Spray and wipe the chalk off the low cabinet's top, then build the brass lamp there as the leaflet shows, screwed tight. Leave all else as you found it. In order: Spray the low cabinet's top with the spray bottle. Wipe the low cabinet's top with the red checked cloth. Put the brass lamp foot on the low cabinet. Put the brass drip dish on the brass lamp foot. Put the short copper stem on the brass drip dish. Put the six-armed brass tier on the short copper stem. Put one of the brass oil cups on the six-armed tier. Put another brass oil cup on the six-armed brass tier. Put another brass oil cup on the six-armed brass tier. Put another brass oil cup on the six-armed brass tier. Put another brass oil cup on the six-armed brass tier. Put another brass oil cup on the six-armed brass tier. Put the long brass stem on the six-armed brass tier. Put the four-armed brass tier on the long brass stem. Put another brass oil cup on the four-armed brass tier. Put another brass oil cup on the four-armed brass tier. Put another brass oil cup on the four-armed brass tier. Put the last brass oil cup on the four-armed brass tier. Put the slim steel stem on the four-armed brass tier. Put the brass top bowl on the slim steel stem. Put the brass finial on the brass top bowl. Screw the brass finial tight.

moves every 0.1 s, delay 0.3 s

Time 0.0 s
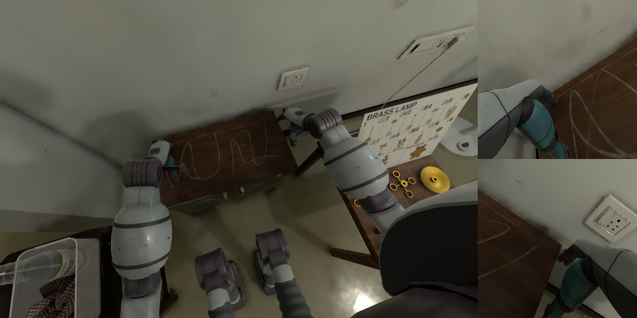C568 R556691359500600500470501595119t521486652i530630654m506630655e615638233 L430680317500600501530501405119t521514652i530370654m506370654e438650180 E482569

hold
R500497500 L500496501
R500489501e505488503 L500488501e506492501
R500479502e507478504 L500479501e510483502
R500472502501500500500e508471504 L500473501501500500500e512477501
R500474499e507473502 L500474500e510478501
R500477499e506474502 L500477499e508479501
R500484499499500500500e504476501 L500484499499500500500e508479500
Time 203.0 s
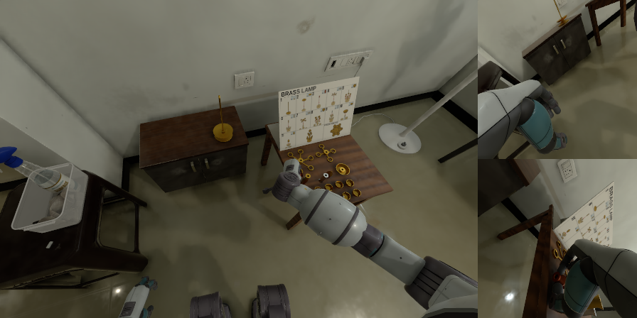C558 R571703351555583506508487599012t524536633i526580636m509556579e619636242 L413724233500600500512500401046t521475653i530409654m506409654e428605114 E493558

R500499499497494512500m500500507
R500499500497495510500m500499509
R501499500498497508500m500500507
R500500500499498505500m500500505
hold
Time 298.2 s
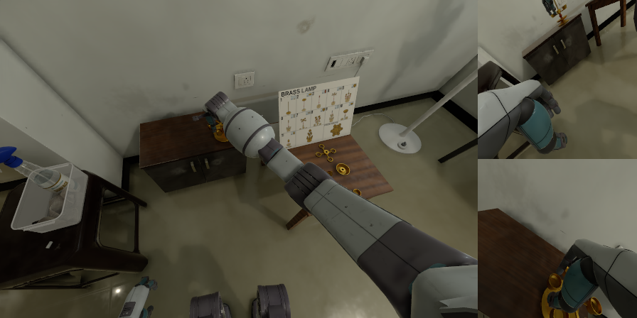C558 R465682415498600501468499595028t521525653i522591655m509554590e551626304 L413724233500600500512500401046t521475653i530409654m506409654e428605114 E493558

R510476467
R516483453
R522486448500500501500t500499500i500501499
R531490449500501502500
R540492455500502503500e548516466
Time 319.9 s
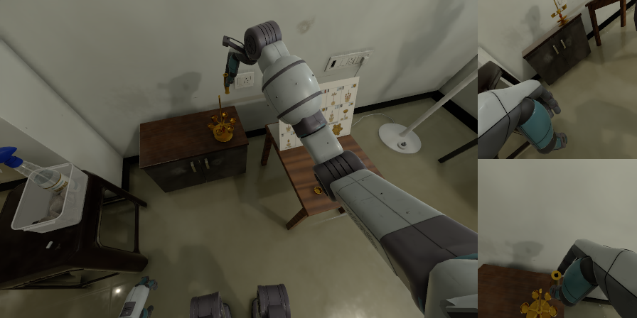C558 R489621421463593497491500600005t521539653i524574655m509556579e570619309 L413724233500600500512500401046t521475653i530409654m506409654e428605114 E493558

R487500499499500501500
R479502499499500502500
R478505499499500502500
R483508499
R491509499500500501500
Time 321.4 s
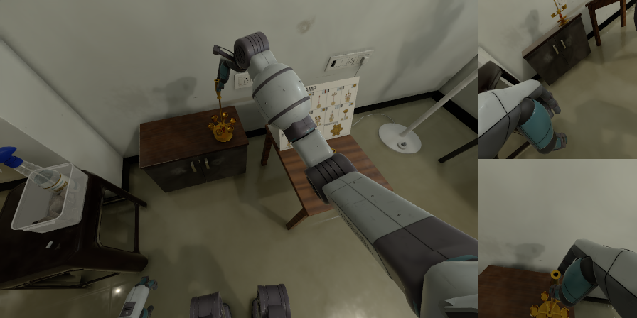C558 R480627420460591496491501600005t523539653i524574655m509556579e564620308 L413724233500600500512500401046t521475653i530409654m506409654e428605114 E493558

R500522500
R500537500
R500545501e503511488
R500552500e509508490
R499553500e512506492
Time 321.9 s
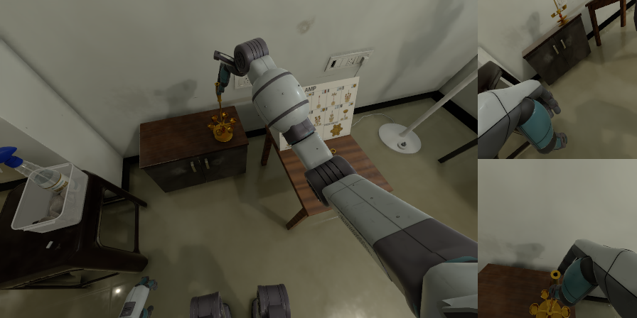C558 R480633420460592495491501600005t523539653i524574655m509556579e564622307 L413724233500600500512500401046t521475653i530409654m506409654e428605114 E493558

R499552500e506507492
R499550500e499509490
R500540500e496508491
R499527500e496505494
R499518500e497504496
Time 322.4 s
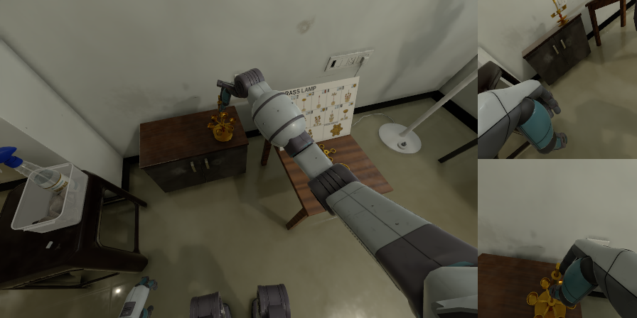C558 R480658420460592495491501600005t522539653i524574655m509556579e567626302 L413724233500600500512500401046t521475653i530409654m506409654e428605114 E493558

R499514500e498503498
R500508500
hold
R500501500
hold
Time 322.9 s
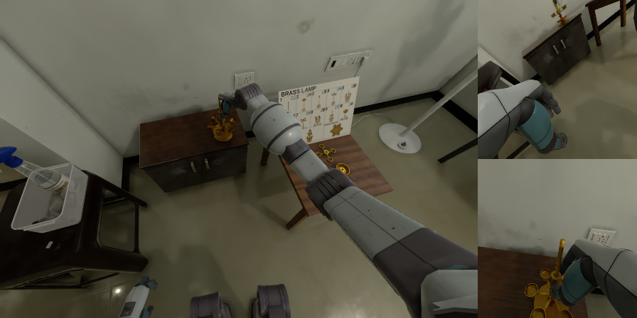C558 R480670420460591496491501600005t522539653i524574655m509556579e566628300 L413724233500600500512500401046t521475653i530409654m506409654e428605114 E493558

hold
Rt501507498i501493498
Rt499500500i500499500
Rt500499500i500501500
hold
Rt500499500i500501500
R500501500i500501500
Rt500495500i499505500m500500501
Rt500490500i499512499m500501504
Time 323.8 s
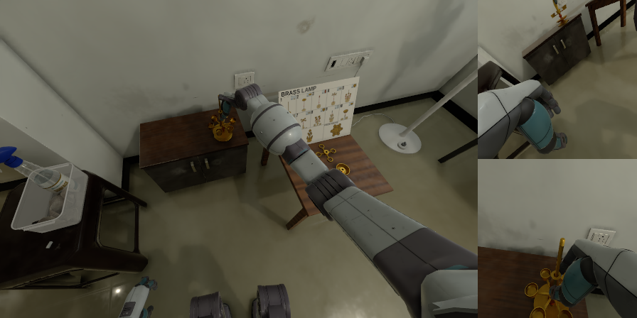C558 R480670420460591496491501600008t522537653i524576655m509556579e566628300 L413724233500600500512500401046t521475653i530409654m506409654e428605114 E493558

Rm500499505
Rt499495500i499507500m500499509
Rt499500500m499498510
Rm499500507
R504496500i500499500
R513489501m500500502
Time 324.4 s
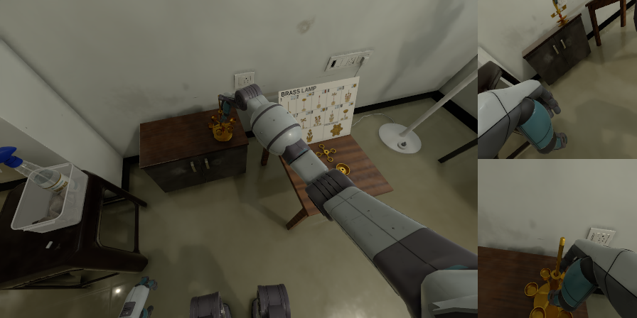C558 R480670420460591496491501600023t522528653i523587654m509555585e566628300 L413724233500600500512500401046t521475653i530409654m506409654e428605114 E493558

R527483500
R542482498
R551486488499501500500t500499500i500501500
R551493475
R546501462498501501500
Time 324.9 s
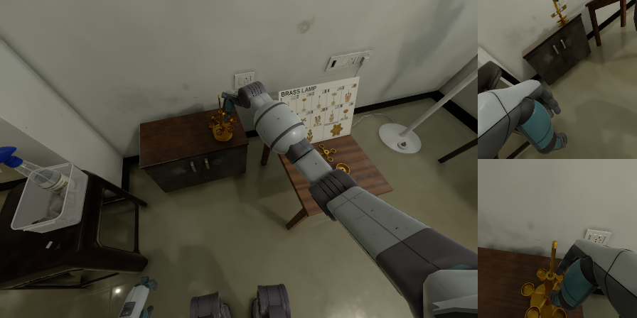C558 R484666420460592496491501600022t521529653i522587655m508554592e570628299 L414724233500600500512500401046t521475653i530409654m506409654e428605114 E493558

R542506456
R540508454498501501500e545508459
R539509453e545505458
R539508454498501500500
R540509454498501500500
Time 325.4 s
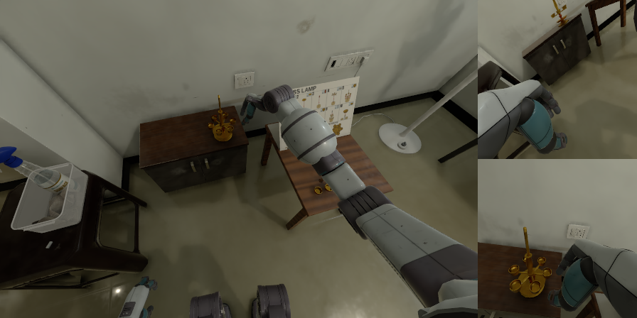C558 R508663407459591496493502600023t521528653i522588655m508554593e591632286 L413724233500600500512500401046t521475653i530409654m506409654e428605114 E493558

R542509456498502500500
R545509459498503501500
R548510464498504501500
R552511469499506500500
R555512476499507499500
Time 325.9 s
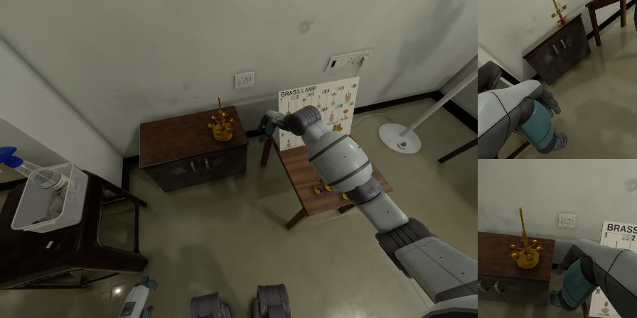C558 R528667385459591495496503600023t521528653i522588655m508554593e612634264 L413724233500600500512500401046t521475653i530409654m506409654e428605114 E493558

R557512483499508499500
R558511491500509499500
R559512497500511499500e521487476
R558512504500512499500
R558512510500512499500
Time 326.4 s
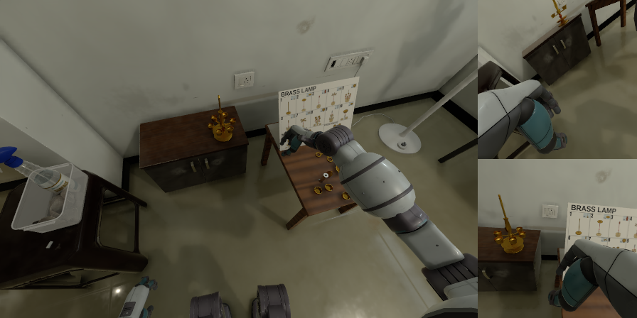C558 R554672370459591499506504600023t521528653i522588655m508554593e628629243 L413724233500600500512500401046t521475653i530409654m506409654e428605114 E493558

R557512514501512498500
R557512517501513498500
R556511518502514498500
R556511518501514498500
R556513515501512498500
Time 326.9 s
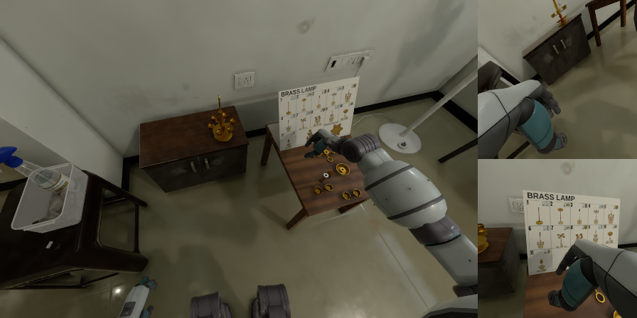C558 R583678373461592507526504597023t521528653i522588655m508554593e636624234 L413724233500600500512500401046t521475653i530409654m506409654e428605114 E493558

R556516512501511498500
R548518506501508498500
R536516501501505498500
R521512498
R509506498
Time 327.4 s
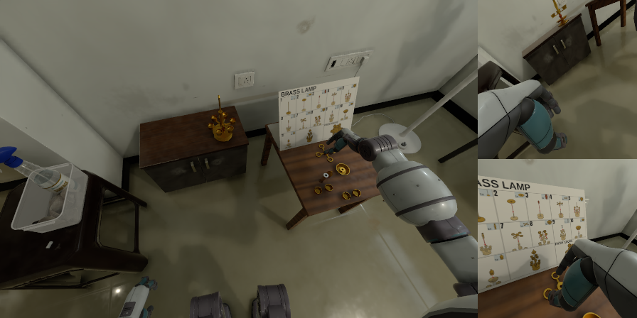C558 R611684381465592516546502589023t521528653i522588655m508554593e635624234 L413724233500600500512500401046t521475653i530409654m506409654e428605114 E493558

hold
hold
hold
R495507503
R490514506e493505508
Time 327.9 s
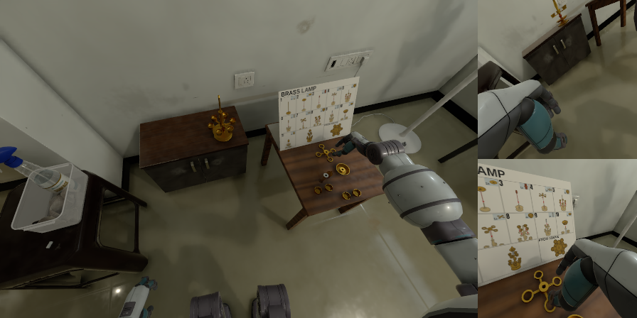C558 R622689381467593518550500587023t521528653i522588655m508554593e636624233 L413724233500600500512500401046t521475653i530409654m506409654e428605114 E493558

R486521509e489509511
R487522509500499500500e487510511
R490521505
R496515502
R500509500
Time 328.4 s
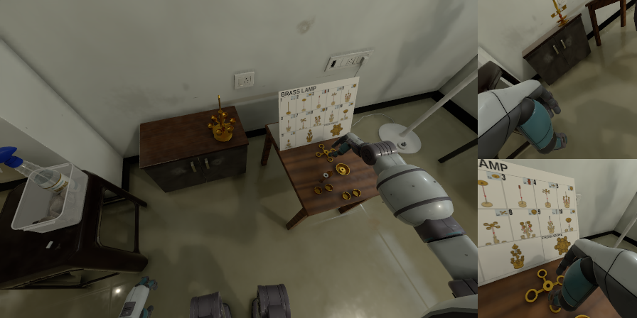C558 R619694383467593519550500587023t521528653i522588655m508554593e633626236 L413724233500600500512500401046t521475653i530409654m506409654e428605114 E493558

hold
Rt499503500i500497500
Rt499507500i500493500
Rt499510500i501490500
Rt499512500i501489500
